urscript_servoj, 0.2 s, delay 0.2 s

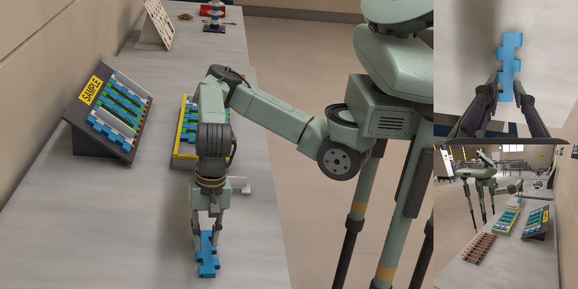R joints 30 104 -78 122 -72 93 -6, 556 214 62, 0 0 -100, -99 -16 0, 26. Torso joints 618. Base. Camera 573 1105 769, -2 -88 -47, -100 -1 7
servoj([0.5319, 1.8181, -1.3612, 2.1240, -1.2487, 1.6151, -0.1087])
rq_move(200)
set_torso([0.618])
set_base([0.000, 0.000, 0.0000])

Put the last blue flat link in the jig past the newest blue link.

rq_move(154)
set_base([0.000, 0.000, -0.0002])
